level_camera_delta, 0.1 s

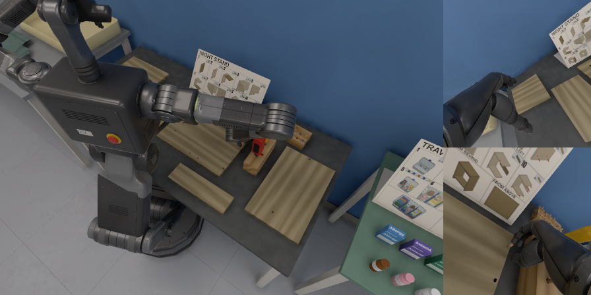R 104 993 709, 0 100 1, 62 0 79, 18, tips 15 30 125, 24 63 126, 6 63 125, -10 40 66, -21 39 59. L -551 601 998, 0 100 0, -55 0 -84, 96, tips 15 12 123, 21 -106 124, 4 -106 125, -13 -107 122, -28 -104 102. Base. Camera 1050, 0 83 56, 100 0 0

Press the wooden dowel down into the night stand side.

R499510492500500500499t500501500i500500500m500499500r500500500l500500500 L500500500t500500500i500500500m500500500l500500500 B500500500
